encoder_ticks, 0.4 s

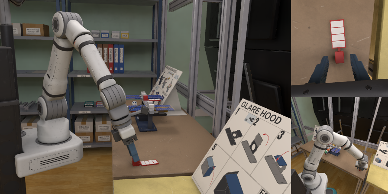R joints 83 21 114 27 39 -83, 182 -492 40, 30 -12 -95, -34 -94 1, 42. Torso joints 357. Base. Camera -297 -1170 429, 60 77 -21, 79 -61 2
2995,2290,3343,2353,2489,1100,42,357,0,0,2048

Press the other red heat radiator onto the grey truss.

2985,2317,3348,2373,2457,1085,42,357,0,0,2048
